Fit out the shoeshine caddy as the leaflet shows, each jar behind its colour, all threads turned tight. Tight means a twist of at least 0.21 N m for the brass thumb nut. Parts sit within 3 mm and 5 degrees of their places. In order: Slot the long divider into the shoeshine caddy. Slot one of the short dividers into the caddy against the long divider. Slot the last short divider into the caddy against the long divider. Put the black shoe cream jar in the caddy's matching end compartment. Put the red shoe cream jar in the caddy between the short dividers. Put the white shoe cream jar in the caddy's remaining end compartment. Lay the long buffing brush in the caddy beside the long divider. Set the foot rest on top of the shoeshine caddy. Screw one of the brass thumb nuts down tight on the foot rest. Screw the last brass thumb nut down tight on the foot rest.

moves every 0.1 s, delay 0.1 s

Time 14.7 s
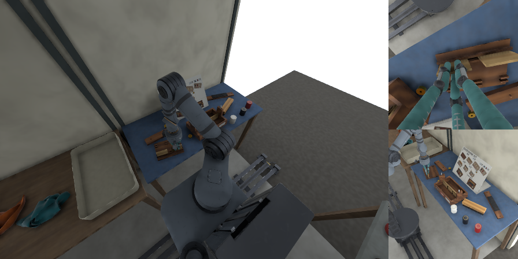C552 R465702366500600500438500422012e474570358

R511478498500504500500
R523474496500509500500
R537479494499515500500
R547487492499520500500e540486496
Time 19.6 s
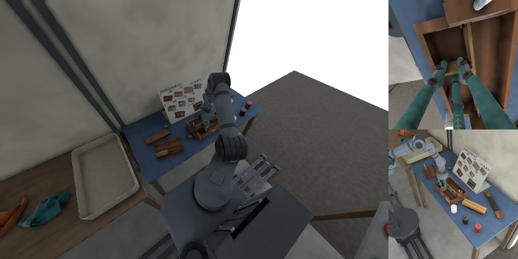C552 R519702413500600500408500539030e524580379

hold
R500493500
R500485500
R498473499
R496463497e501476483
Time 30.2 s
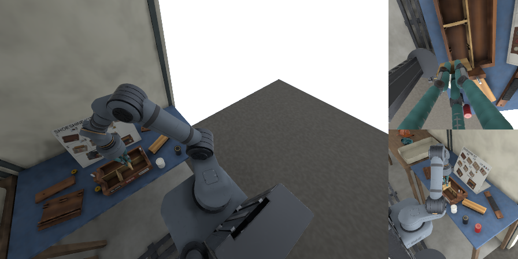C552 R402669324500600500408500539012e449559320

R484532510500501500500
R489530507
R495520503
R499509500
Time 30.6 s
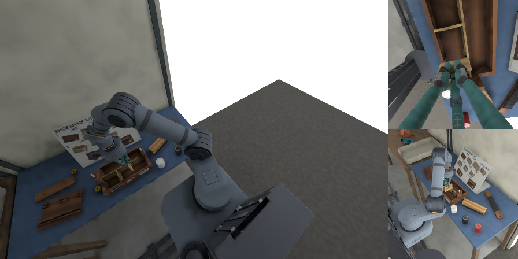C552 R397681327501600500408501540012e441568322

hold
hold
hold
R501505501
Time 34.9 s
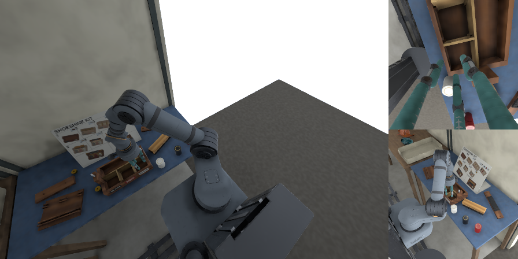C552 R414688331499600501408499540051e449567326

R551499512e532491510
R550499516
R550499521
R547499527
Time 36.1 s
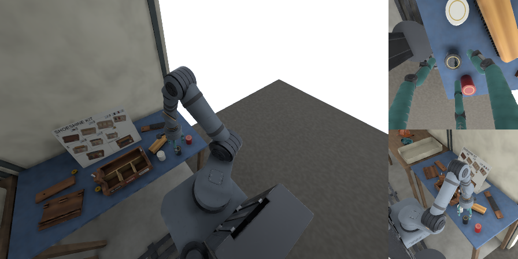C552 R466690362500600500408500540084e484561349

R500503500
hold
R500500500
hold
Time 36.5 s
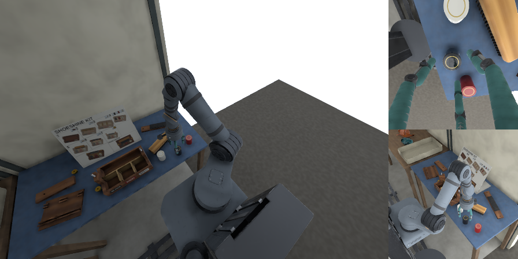C552 R467692363500600500408500540084e483563350

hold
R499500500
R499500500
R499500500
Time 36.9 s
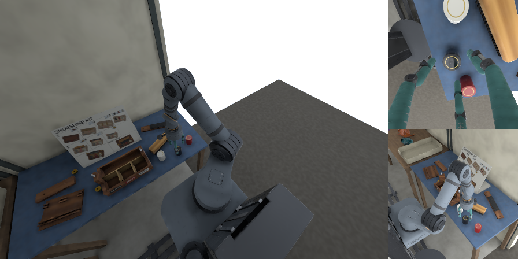C552 R466692363500600500408500540084e483563350

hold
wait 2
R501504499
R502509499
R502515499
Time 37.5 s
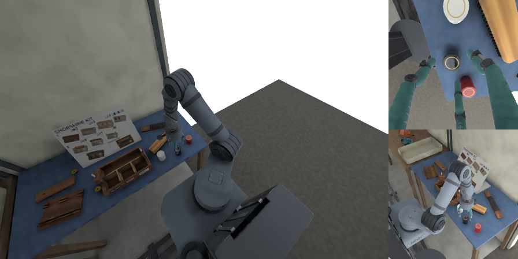C552 R466693363500600500408500540084e483563350

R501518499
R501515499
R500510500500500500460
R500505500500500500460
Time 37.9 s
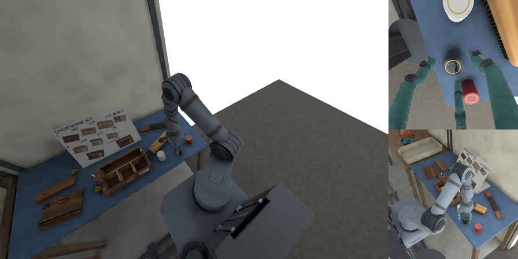C552 R467699363500600500408500540084e480568352

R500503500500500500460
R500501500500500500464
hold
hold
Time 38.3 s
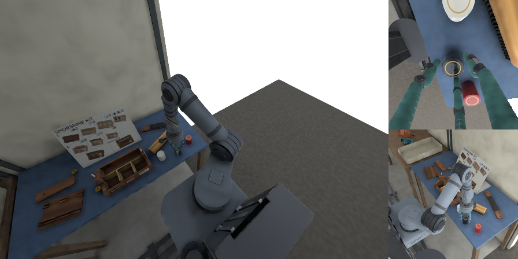C552 R467700363500600500408500540059e479570353

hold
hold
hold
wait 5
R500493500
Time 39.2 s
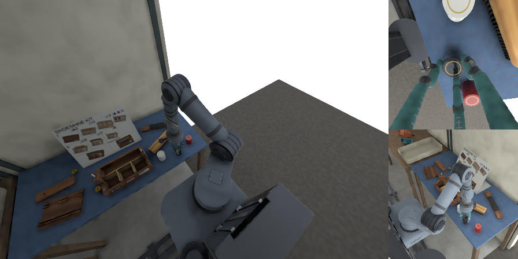C552 R467700363500600500408500540050e479570353

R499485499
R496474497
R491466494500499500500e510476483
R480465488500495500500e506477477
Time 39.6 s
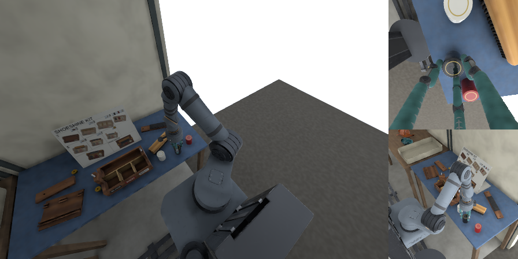C552 R466694362500600500408500540050e481565351

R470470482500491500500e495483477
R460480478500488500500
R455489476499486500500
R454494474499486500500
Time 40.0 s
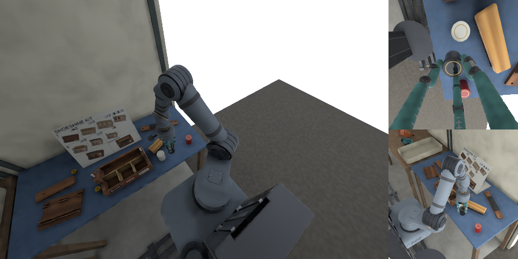C552 R454681355500600501404500529050e480556341

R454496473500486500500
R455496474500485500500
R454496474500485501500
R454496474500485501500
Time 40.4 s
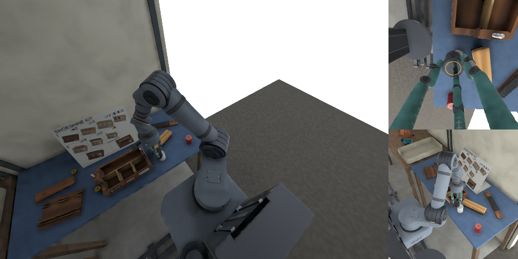C552 R435679344501600500400501507050e467557334

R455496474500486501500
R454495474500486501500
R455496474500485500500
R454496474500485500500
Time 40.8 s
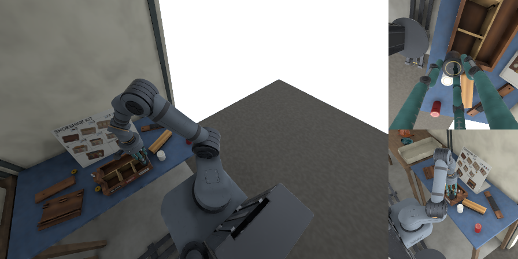C552 R415678333500600500401500486050e454560327

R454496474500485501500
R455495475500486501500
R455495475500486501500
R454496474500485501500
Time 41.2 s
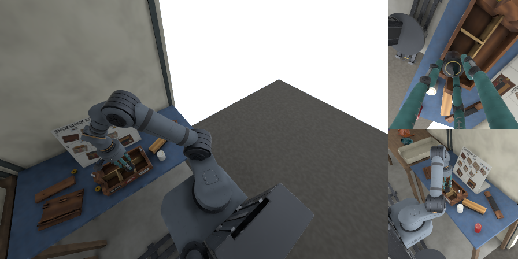C552 R396676322501600500407501464050e441565319

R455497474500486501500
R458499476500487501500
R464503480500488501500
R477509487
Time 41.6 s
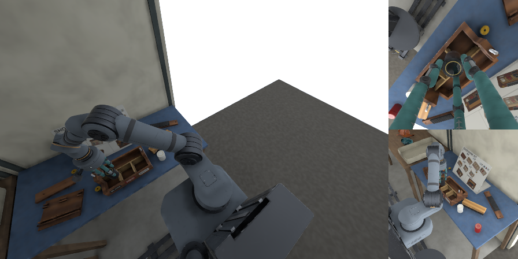C552 R377675311501600500416501445050e428572311

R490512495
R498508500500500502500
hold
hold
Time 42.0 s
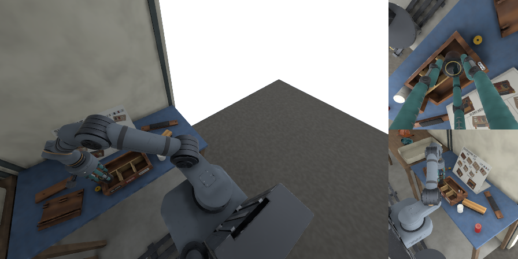C552 R371679307500600500420500441050e422577308

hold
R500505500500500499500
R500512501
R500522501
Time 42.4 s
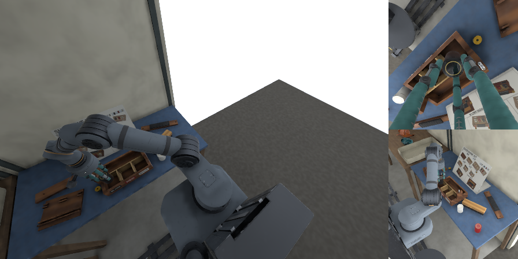C552 R371679307500600500420500440050e422577308

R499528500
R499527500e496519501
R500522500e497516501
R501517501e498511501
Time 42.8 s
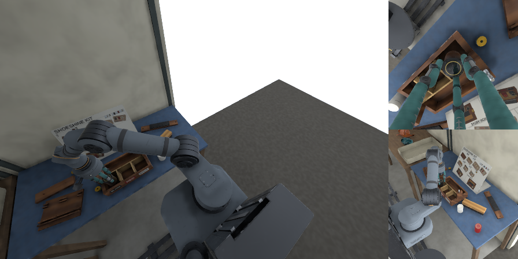C552 R370690308501600500420501441050e420584308

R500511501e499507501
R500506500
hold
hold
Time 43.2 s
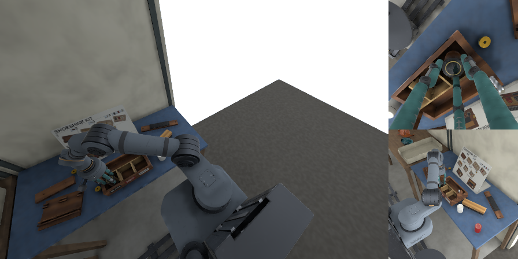C552 R370696308500600500420500440050e419588309

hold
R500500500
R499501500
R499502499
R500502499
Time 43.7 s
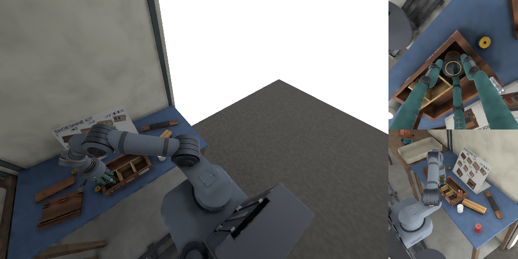C552 R370696308500600500420500440050e419589309

R500501500
R500501500500500500510
R500500500500500500507
hold
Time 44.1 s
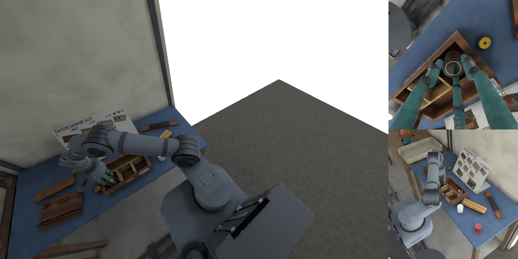C552 R370697308500600500420500440051e418589308

hold
hold
hold
R500493501
R502486501
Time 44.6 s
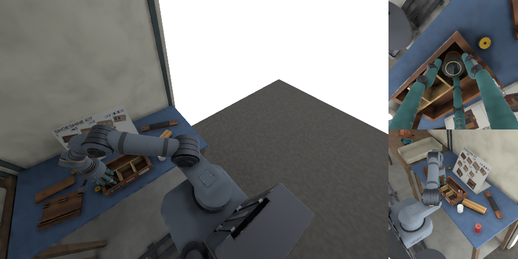C552 R370697307500600500420500440057e418589308

R510477502
R521474504500499500526
R536483507500498500500
R548496510500498500500
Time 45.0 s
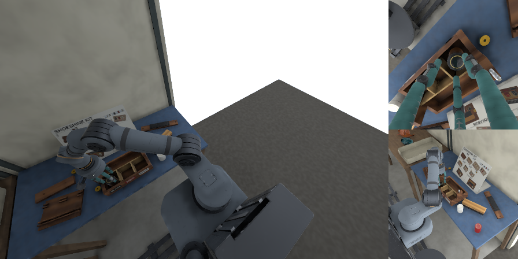C552 R375688309500600500420500440058e423581310

R553502511500497499500
R552503512500497499500
R551503513500497499500
R552504516499498499500
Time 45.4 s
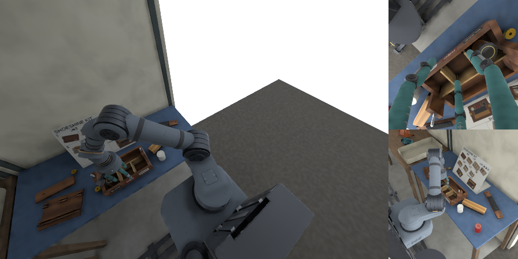C552 R396687313499600501423500437084e437571314

R550504520499498499500
R549504524500497499500
R546504527500497499500e528494519
R544504530500498499500
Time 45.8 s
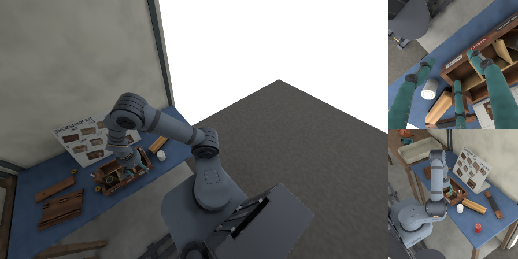C552 R417689321499600500425500434084e450565320

R541504533500498499500
R534504531500498499500
R524503524500498499500
R515502515
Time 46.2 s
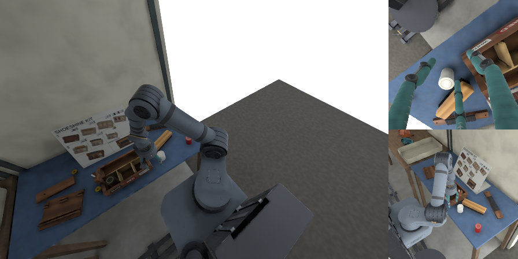C552 R434691334499600500427500431084e460565329

R507501507
hold
hold
hold
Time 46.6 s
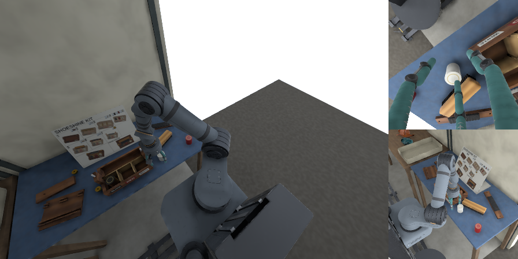C552 R439692339500600500428500430084e463565333

R504500504500502500500
R510500510500504500500
R519500519500507500500
R526500527500510500500
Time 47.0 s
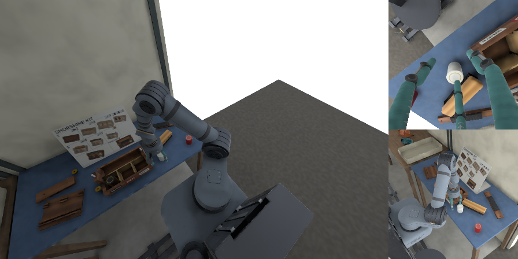C552 R441692341500600500426500432084e464564334

R531500533500512500500
R534500535500513500500
R535500536500514500500
R535500536500514500500
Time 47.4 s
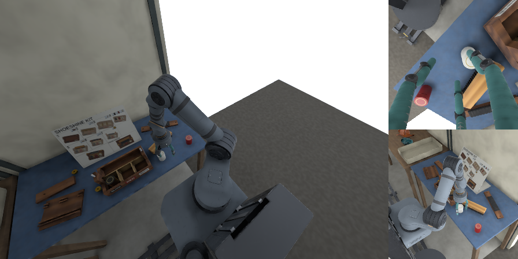C552 R453692353500600500416500446084e473564343

R535500536500514500500
R536500537501514500500
R535500537501514499500e531504518
R535500536500514499500e531504518
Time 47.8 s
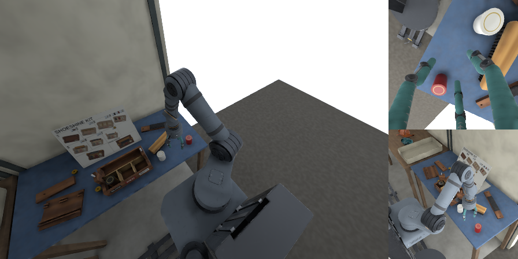C552 R468692369500600500407499464084e486564354

R534500533500513500500
R530500530501511500500
R522500522501508499500
R513499514501505499500
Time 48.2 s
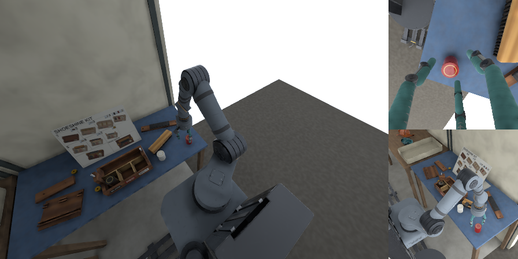C552 R482691383500600499401499483084e498565361

R505500506
R501500502500501500500
hold
hold
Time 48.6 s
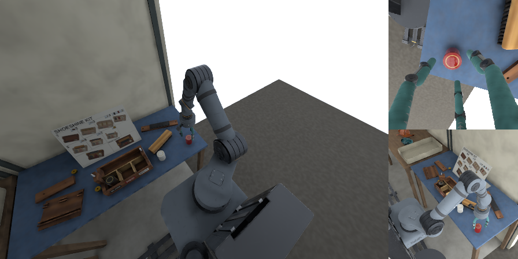C552 R486691387500600500401500488084e501566363

hold
hold
hold
R499500500
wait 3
R500504499
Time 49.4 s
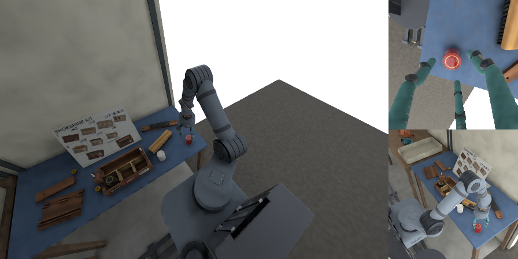C552 R485691387500600500401500488083e500566363

R501509498
R501516498
R501519499
R501516500
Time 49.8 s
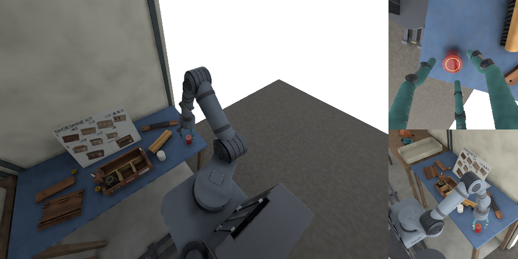C552 R486696386500600499401500488084e499568365

R501511500501500500460
R500506500
hold
R500501500
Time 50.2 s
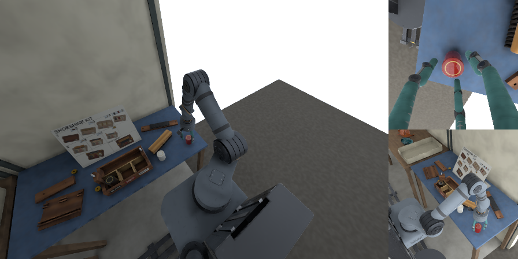C552 R486700386500600500401500488072e498572367

hold
hold
hold
hold
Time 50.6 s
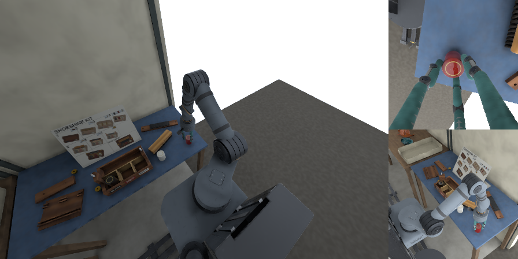C552 R486700386500600500401500488051e498572367

hold
hold
hold
R501500500
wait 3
R500492500
R499483499
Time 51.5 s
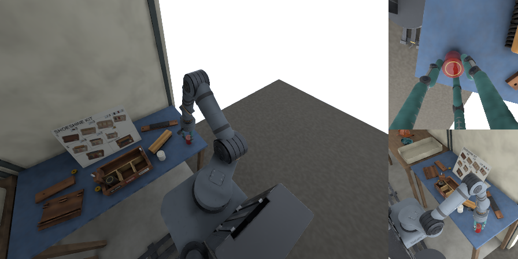C552 R486700386500600500401500488051e498572367

R495472495
R490464489
R481464479
R474472470
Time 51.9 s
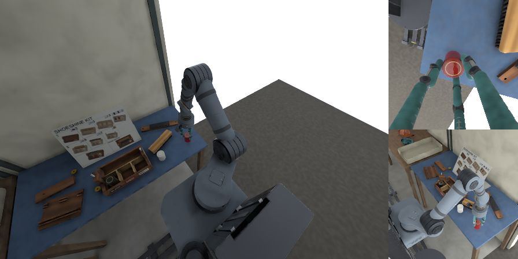C552 R483687383500600501401500488051e499563361

R467482463
R463490459
R462495458
R462496459
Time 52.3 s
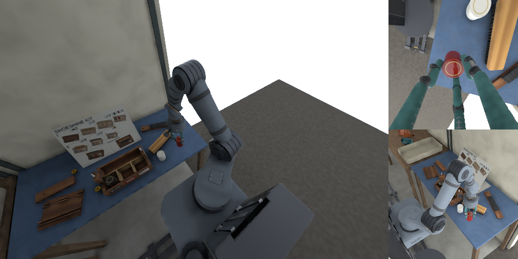C552 R469681367501600501401501488051e492555349

R461496461e476498476
R459496462e477501476
R456495464e473501478
R455495467499500501500e473501481
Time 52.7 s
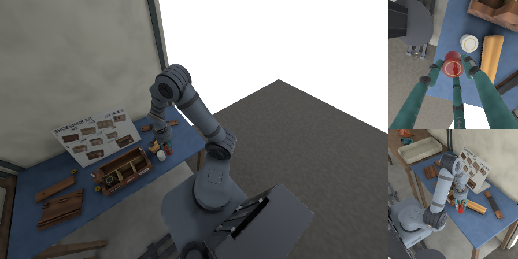C552 R452679351501600501401501488051e480554339

R453496470
R452496472
R451496475
R449496477
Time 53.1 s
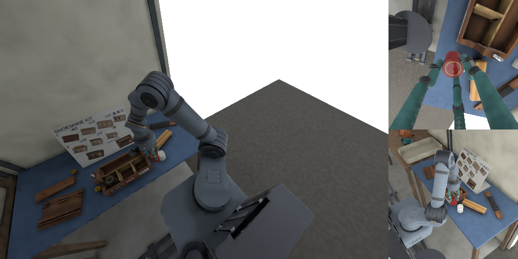C552 R432677338501600500401501488051e468555331

R449496479
R448496480
R448496481
R448496481
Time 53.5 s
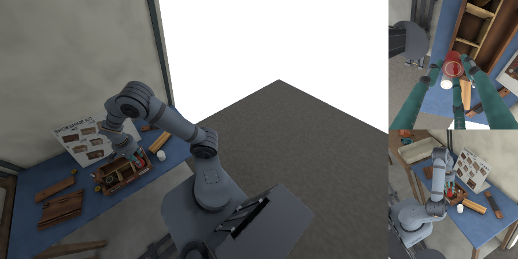C552 R410675329501600500401501488051e453560325

R451499482
R456502483
R471508490500500501500
R488512496
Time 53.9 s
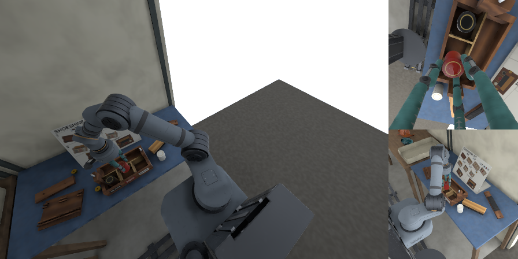C552 R390676321501600500401501488051e439566319

R498509500
hold
hold
hold
